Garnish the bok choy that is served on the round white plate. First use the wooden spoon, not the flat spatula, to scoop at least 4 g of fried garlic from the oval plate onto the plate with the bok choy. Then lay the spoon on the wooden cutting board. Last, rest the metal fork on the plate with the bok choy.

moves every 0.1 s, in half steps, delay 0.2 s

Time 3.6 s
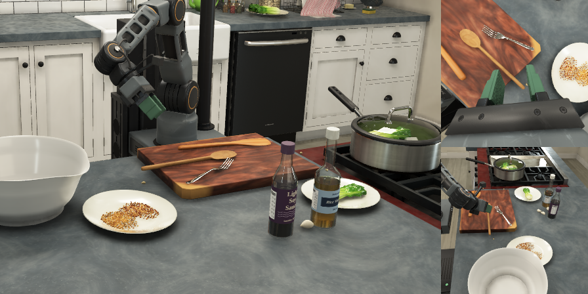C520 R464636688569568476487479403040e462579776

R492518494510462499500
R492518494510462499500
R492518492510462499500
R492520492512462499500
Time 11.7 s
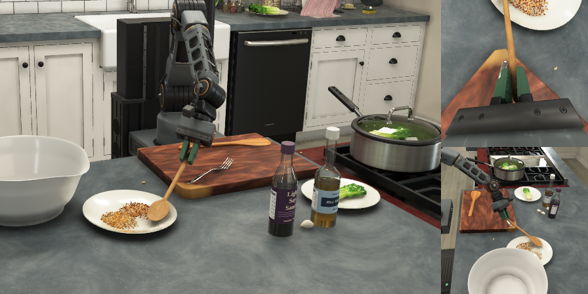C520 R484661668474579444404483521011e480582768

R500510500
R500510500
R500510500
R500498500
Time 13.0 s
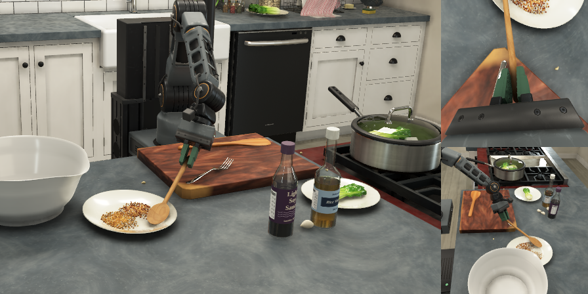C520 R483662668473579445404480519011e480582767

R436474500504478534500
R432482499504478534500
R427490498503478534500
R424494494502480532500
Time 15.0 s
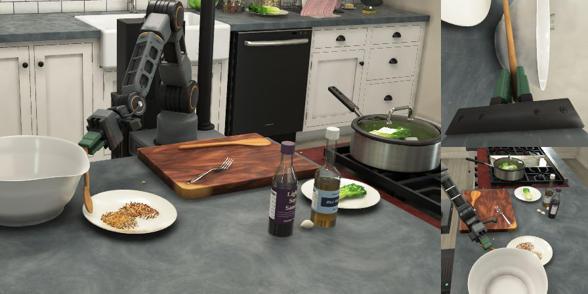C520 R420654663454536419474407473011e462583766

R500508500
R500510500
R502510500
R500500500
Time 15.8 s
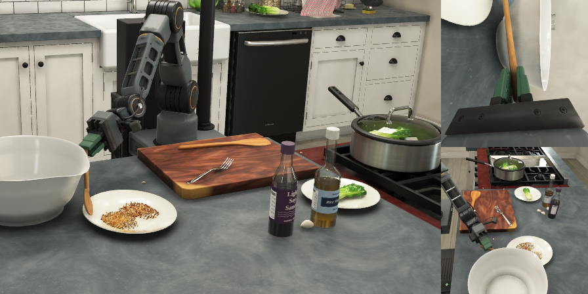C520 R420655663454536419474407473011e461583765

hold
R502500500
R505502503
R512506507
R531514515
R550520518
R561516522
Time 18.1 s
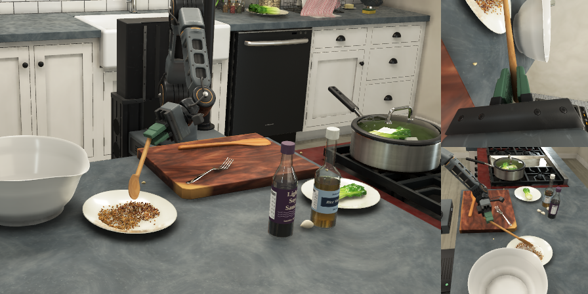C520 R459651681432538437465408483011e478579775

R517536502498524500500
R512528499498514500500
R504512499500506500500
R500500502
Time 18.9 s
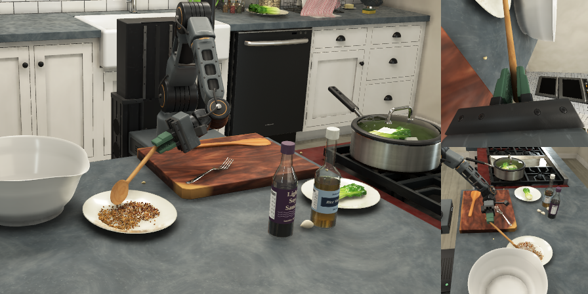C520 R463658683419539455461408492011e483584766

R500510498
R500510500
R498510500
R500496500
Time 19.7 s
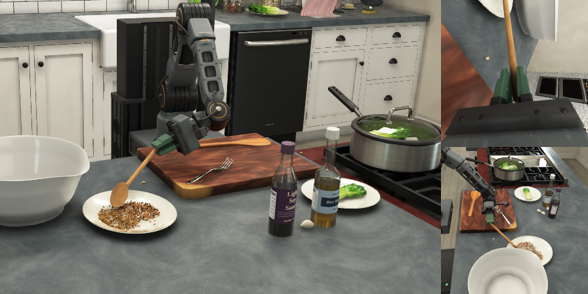C520 R463659683419539455461408492011e483584765

hold
R516500492
R535502483
R548502478
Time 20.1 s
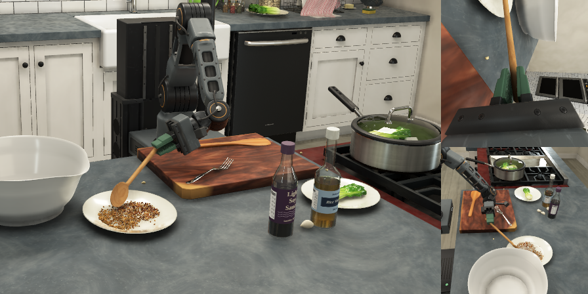C520 R463659683419539455461408492011e483584765

R548502479
R547500482
R547500484
R549500483
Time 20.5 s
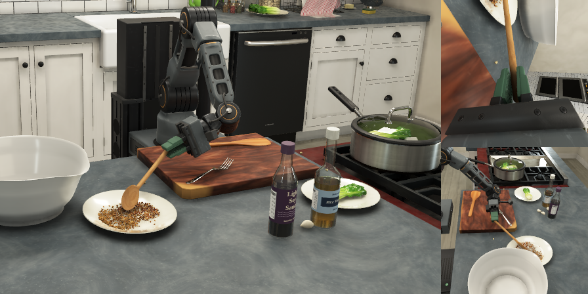C520 R472659679419539455461408492011e487587761

R545500482498500499500
R528504489494504485500
R511506495489506472500
R502506500487508464500
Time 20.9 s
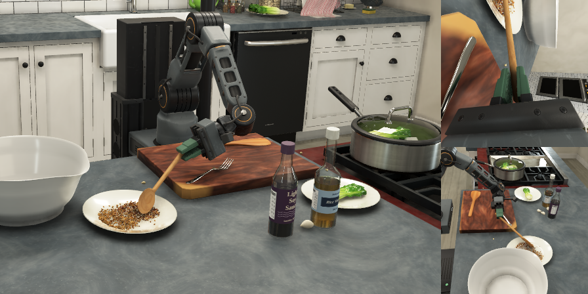C520 R481659675419539455460409492011e492590758

R500508500487510464500
R500508500487510464500
R502510501486508462500
R504508501486508462500
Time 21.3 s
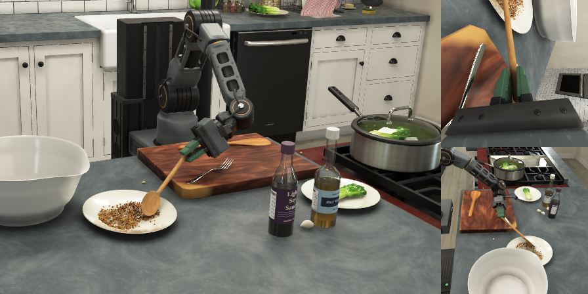C520 R483661675427553456441420502011e490588760

R502508500487510464500
R502510500487510464500
R504508499486508462500
R506506499486508462500
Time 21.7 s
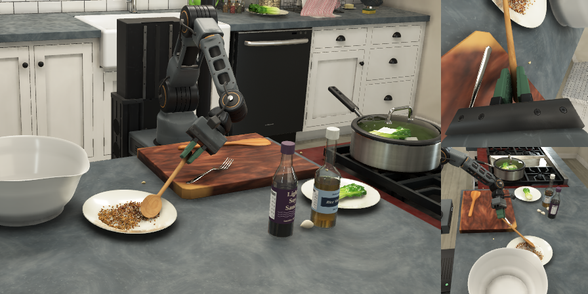C520 R484663675440566454422439513011e486585763

R506504499487510464500
R506502499489510464500
R506502499489508464500
R506502499489508464500
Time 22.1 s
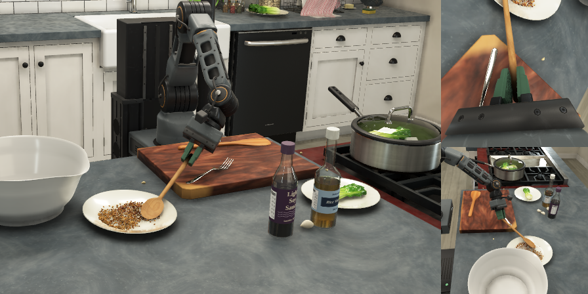C520 R485664674456575450410463524011e483583767

R508500498489508466500
R506500499492506477500
R502500500
hold
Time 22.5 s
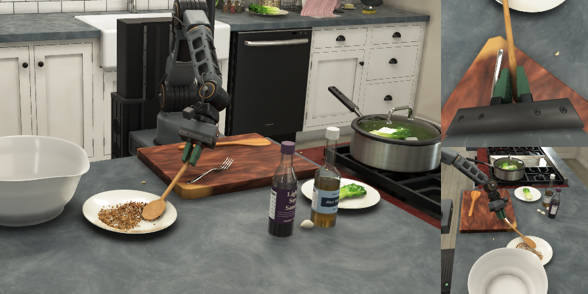C520 R486665674473580446406489531011e480581770

hold
hold
R502490501495504487500
R507478504487506472500
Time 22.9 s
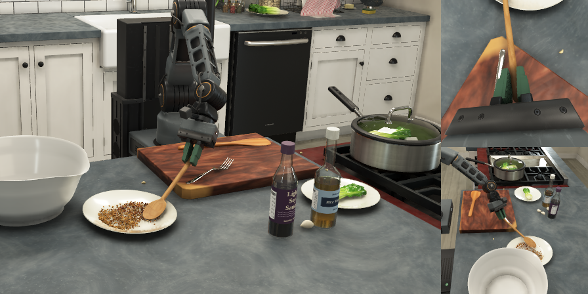C520 R486665674475580445406493532011e480581771

R517470512483508467500
R530468519483506467500
R553466532484502471500
R573464543486500477500
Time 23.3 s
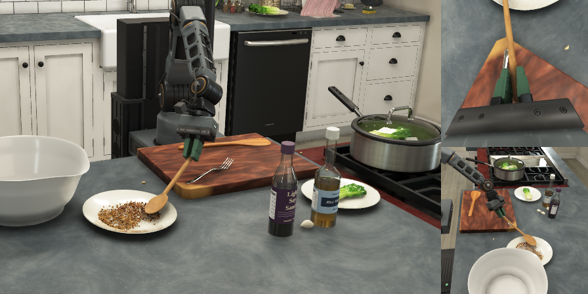C520 R488661675485579440407510536011e478579775

R587468552488496486500
R592476555493492496500
R594486553496486501500
R595490550497482503500
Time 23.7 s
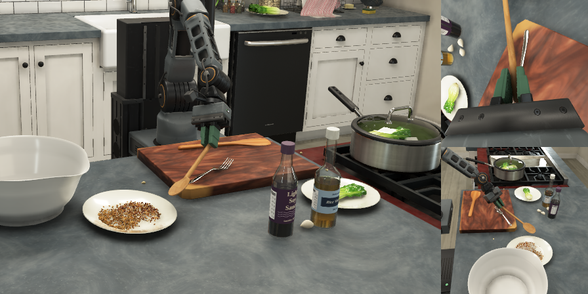C520 R502654683498573432410529534011e477576786

R594496546497480505500
R589498543500476506500
R586502538500474506500
R582502537500472506500
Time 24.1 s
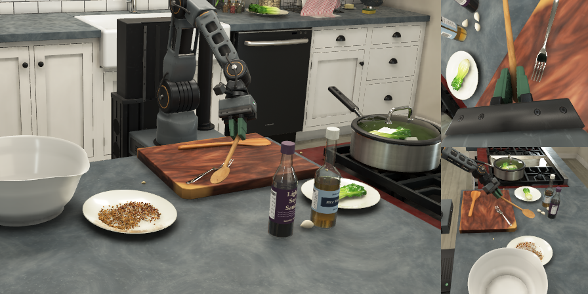C520 R521652694505571430407528523011e478576790

R579502534500470508500
R576502532502470510500
R574502525501470514500
R571500519502468516500
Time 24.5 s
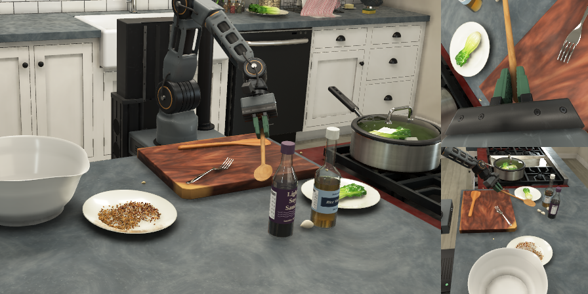C520 R538652702514572432403523504011e481576790

R566500510501468520500
R558500500500470523500
R551502491498472525500
R546502484499474527500
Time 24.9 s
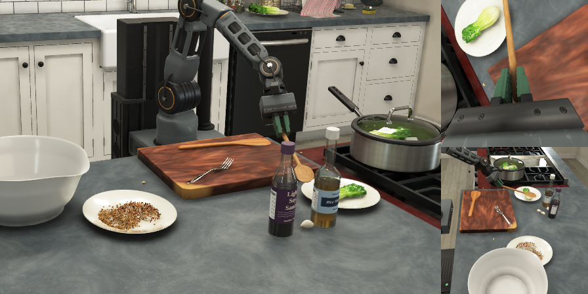C520 R553652706520575437402512483011e486577787

R539502482497478528500
R532502481496480526500
R519500487493484529500
R509500494488488534500
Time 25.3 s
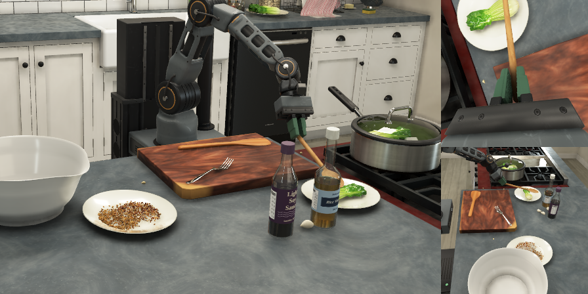C520 R563653703516578440407493465011e494580782

R502498500485490537500
R502498500485492537500
R500498498487492536500
R500500500487492536500
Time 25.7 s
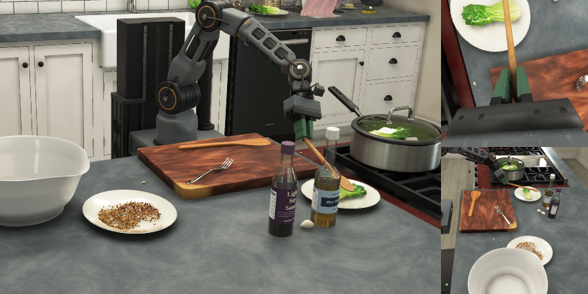C520 R566653702504576436415469457011e500583780

R500500500486490534500
R502498500486490534500
R502498500485492537500
R502500500485492537500
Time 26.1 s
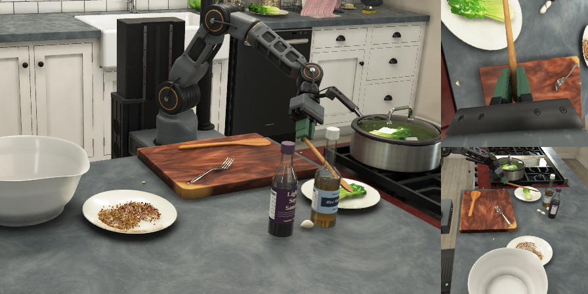C520 R566652702489569428429444457011e505586779

R502498500487490536500
R500498500487490536500
R502498500487490536500
R502498500487490536500
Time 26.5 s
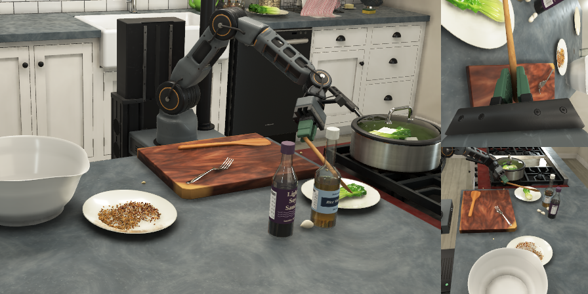C520 R566652702478557421449424460011e510589778

R502498500487490536500
R502498501486492534500
R502500500491494521500
hold
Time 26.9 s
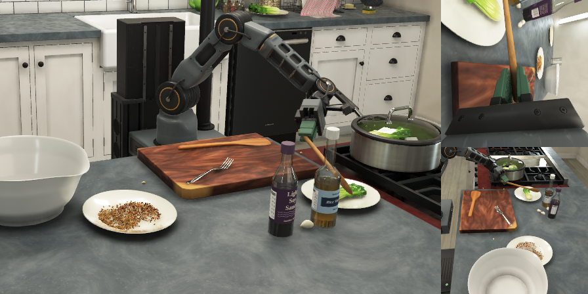C520 R566652702470542414474410465011e515591778

hold
hold
R471488509
R440476517500502502500
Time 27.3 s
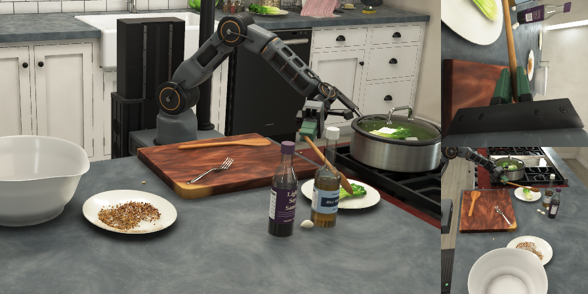C520 R567652702469536412484407468011e516593778

R413468522
R402472519500506502500
R392478513500508502500
R388482508500510500500
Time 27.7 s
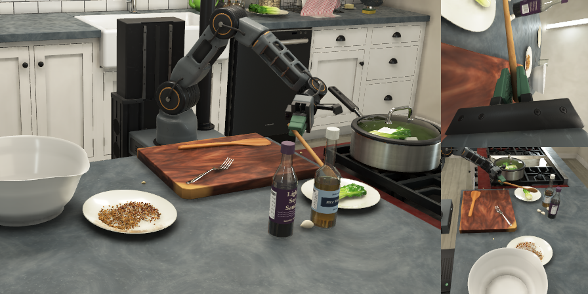C520 R556648704469536412484407468011e508586781

R387488504500512498500
R386494500500514498500
R387498494500518498500
R388502489500520498500
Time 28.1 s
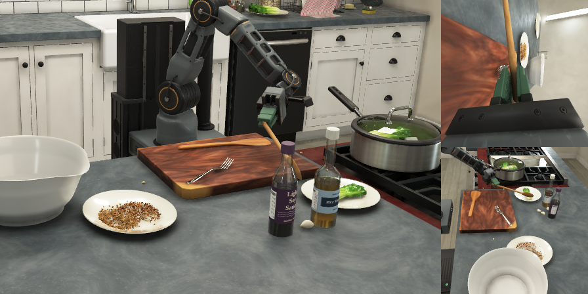C520 R534644706464536414483407469011e493579786

R391504484499520496500
R392506482497522497500
R396506479497524495500
R399508476497524495500
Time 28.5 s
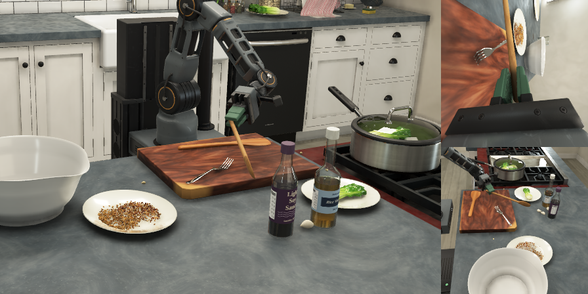C520 R511645704454536419477407472011e483576790

R402508473497526495500
R404508471497526495500
R405510468497526495500
R407510466497526495500
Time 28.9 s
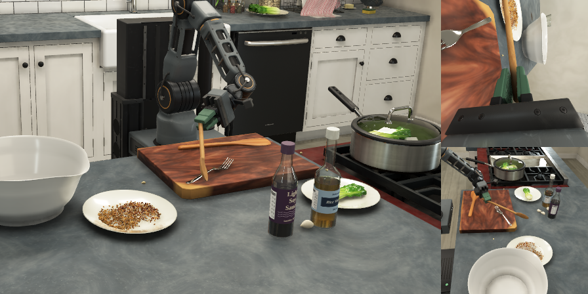C520 R490646700442536427469407478011e480576789

R412512462495526497500
R418514463495524497500
R427518465498520499500
R436520467500518498500
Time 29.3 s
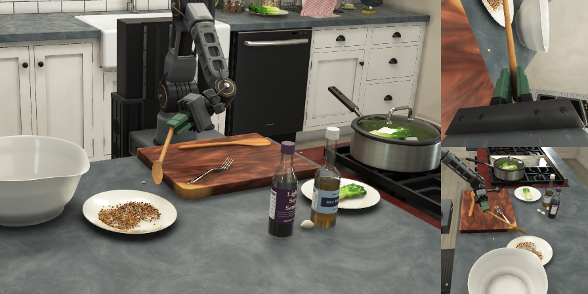C520 R471648693431537438463408487011e479577783

R449524472502516500500
R459528475502512501500
R475530484505508503500
R487530491506504500500
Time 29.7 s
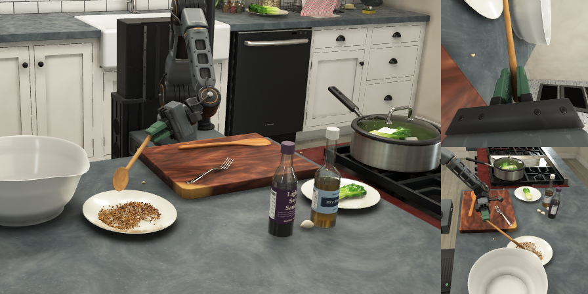C520 R458652686424538448460409492011e479579774

R497518495
hold
hold
hold
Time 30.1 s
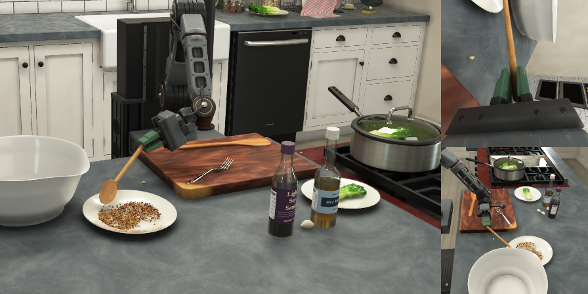C520 R454658683422539452461409490011e479582768

R500502500
R500506500
R500510500
R500510500
R499510502
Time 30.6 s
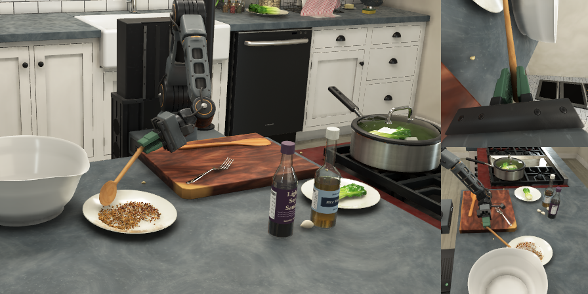C520 R454659683422539452460409490011e479582768

R499510502
R500510500
R500510500
R500510500
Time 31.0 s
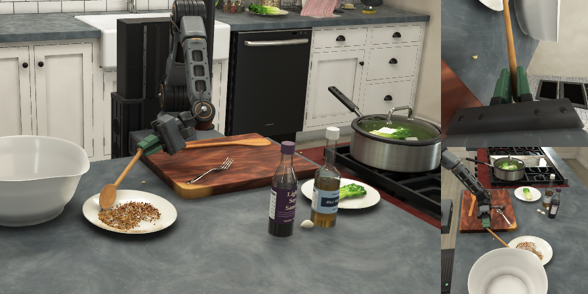C520 R454661683422539452461409490011e479583767

R500510500500500502500
R500512500
R500512500
R500498500500500500500
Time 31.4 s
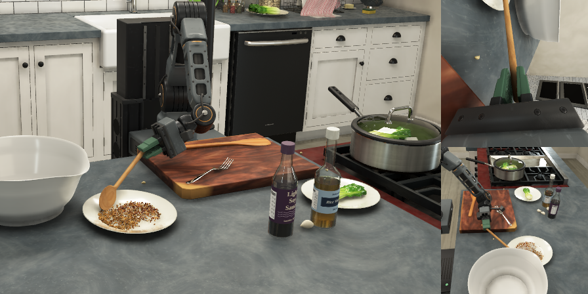C520 R454663683421537451462408491011e480583765

R500496498504500499500
hold
hold
hold
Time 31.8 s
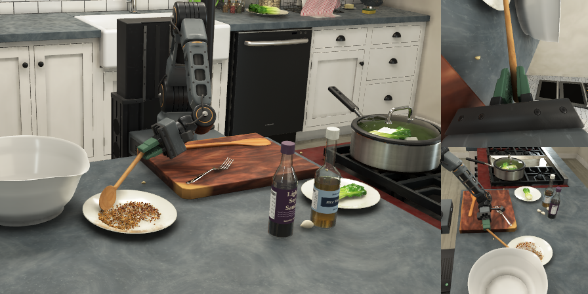C520 R454663683421538451462408491011e480584765

hold
hold
hold
hold
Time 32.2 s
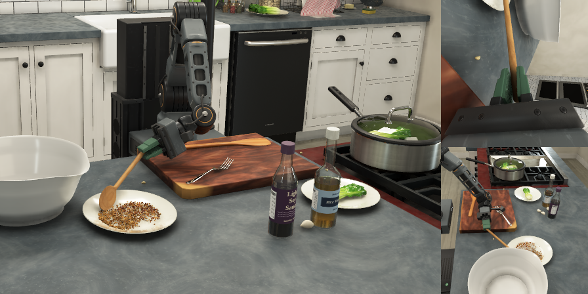C520 R454663683421537451462408491011e480584765

hold
hold
hold
hold
hold
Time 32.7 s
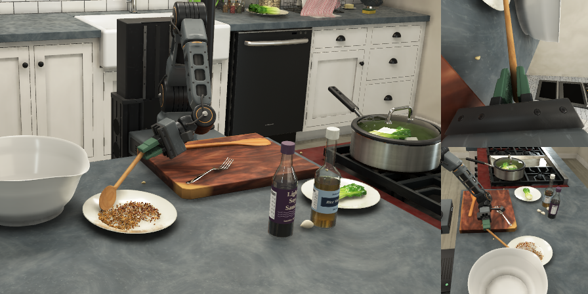C520 R454663683421537451462408491011e480584765

hold
hold
hold
hold
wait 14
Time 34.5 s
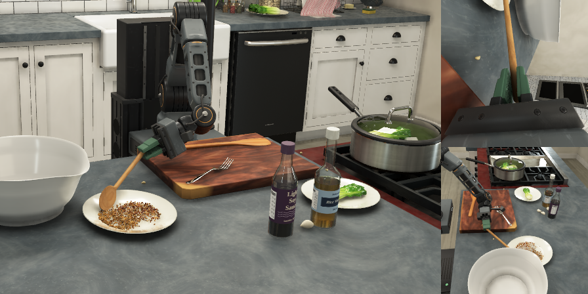C520 R454663683421537451462408491011e480584765

hold
hold
hold
hold
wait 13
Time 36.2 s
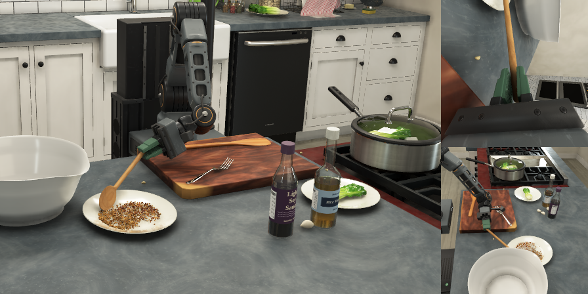C520 R454663683421537451462408491011e480584765

hold
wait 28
R518492498505500497500
R538486495507500496500
R551488489
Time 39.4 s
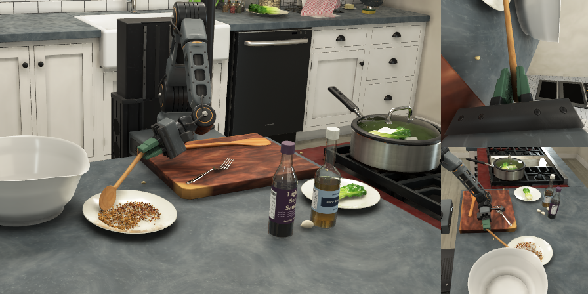C520 R454663683421537451462408491011e480584764

R552496485
R551500483
R551500483
R551500483
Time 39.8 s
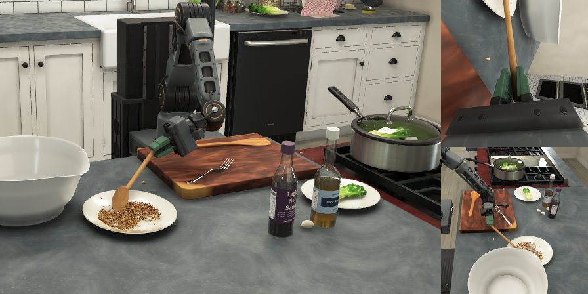C520 R463661681422540453460409488011e483584764

R551500483
R551500483
R547500484500500498500
R531502490497502486500
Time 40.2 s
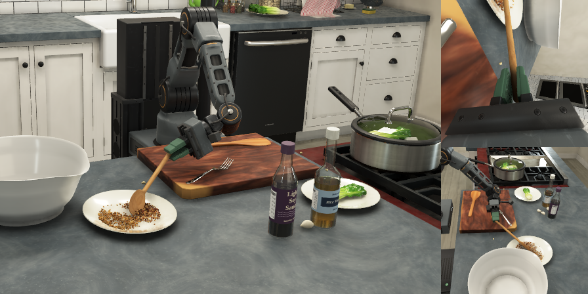C520 R474661678422540453460409488011e488587761

R514506497493506471500
R500508500489508464500
R500508500490510461500
R502508500491510463500
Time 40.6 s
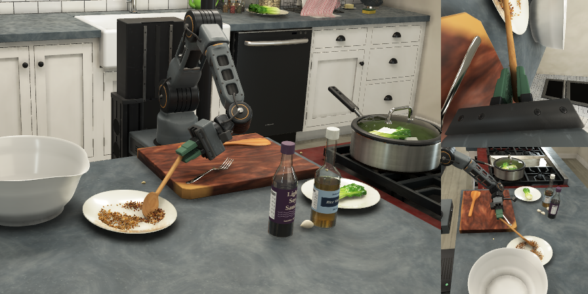C520 R480661676425546453451413492011e490588760

R502508500491510463500
R504510499491510463500
R504508499492510461500
R504508499492508461500
